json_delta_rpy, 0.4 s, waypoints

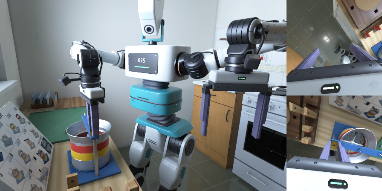R 462 71 204, 0 0 -100, -21 -98 0, 27. L 270 470 274, 0 0 -100, 64 -77 0, 128. Base. Camera 750 609 484, -69 -68 -24, -70 71 1

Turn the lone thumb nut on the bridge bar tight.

{"right": {"position": {"x": 1.0, "y": 0.2, "z": -0.1}, "rotation": {"roll": -0.2, "pitch": 0.0, "yaw": -51.2}, "grip": 0.18}, "left": {"position": {"x": 0.2, "y": 0.1, "z": -0.2}}, "base": {"forward": 0.1, "left": 0.0, "turn_left": 0.0}}
